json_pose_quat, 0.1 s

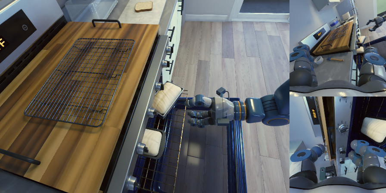R 277 -488 365, 97 9 -21, -21 6 -97, 54, tips 0 -39 116, 15 37 117, -15 37 117. L 397 100 576, 35 -93 -7, -86 -29 -41, 115, tips 0 72 116, 15 -71 117, -15 -71 117. Camera 311 -215 827, 25 -53 -81, -96 -26 -12
{"right": {"position": [0.277, -0.488, 0.365], "rotation": [0.481, -0.551, 0.548, -0.406], "gripper": 0.054, "thumb": [0.000, -0.039, 0.116], "index": [0.015, 0.037, 0.117], "middle": [-0.015, 0.037, 0.117]}, "left": {"position": [0.397, 0.100, 0.576], "rotation": [0.261, 0.499, -0.534, 0.630], "gripper": 0.115, "thumb": [0.000, 0.072, 0.116], "index": [0.015, -0.071, 0.117], "middle": [-0.015, -0.071, 0.117]}}

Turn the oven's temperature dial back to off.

{"right": {"position": [0.283, -0.488, 0.362], "rotation": [0.500, -0.530, 0.562, -0.391], "gripper": 0.044, "thumb": [0.000, -0.034, 0.116], "index": [0.015, 0.032, 0.117], "middle": [-0.015, 0.032, 0.117]}}
